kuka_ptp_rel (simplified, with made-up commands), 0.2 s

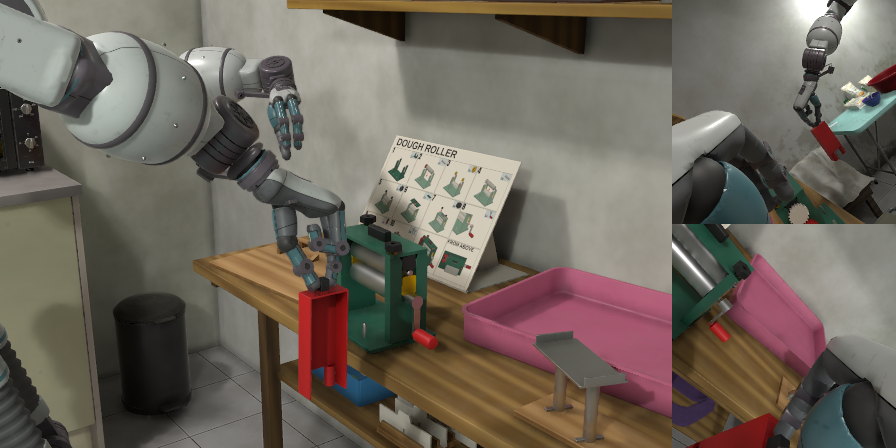R joints 55 102 -69 135 31 -49 51, 458 -515 1028, 7 -33 -94, 99 11 4, 1, tips 21 43 153, 25 72 155, 9 56 79. L joints 74 54 -69 93 140 -64 -79, 632 137 1091, -7 -52 -85, 12 84 -52, 40, tips 22 -28 153, 30 -88 155, 6 -88 154. Torso joints 549. Camera 60 -1564 1433, 36 89 -28, 93 -38 -1

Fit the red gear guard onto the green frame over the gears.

R: PTP_REL {A1 0.22, A2 -5.91, A3 2.33, A4 2.27, A5 -0.47, A6 -8.38, A7 1.21}
R: GRIP(0.0)
L: GRIP(40.3)
